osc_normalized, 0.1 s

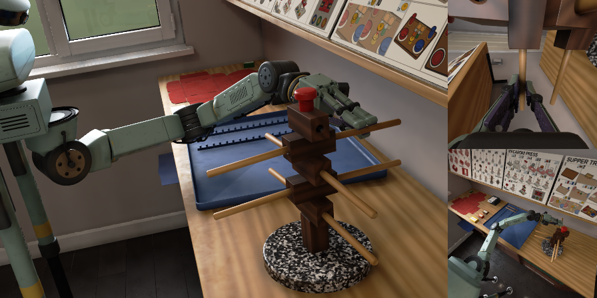R 783 -400 233, 24 -95 -20, -6 19 -98, 11. Base. Camera 384 -1121 564, 19 90 -39, 96 -26 -13

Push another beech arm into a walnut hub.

[0.000, 0.000, 0.000, 0.000, 0.000, 0.000, 0.60, 0.000, 0.000, 0.000]
